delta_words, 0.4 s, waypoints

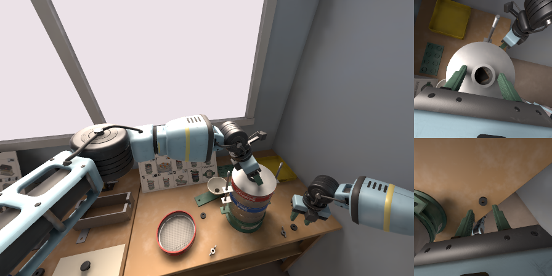R 383 621 299, 0 100 1, 95 0 -31, 42. L 175 417 367, 49 86 10, 20 0 -98, 70. Base. Camera 695, 0 57 82, 100 0 0

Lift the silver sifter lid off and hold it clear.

R left 3 up 7 near 2 cw 1 close 12 L right 0 ccw 1 close 40 B500500500
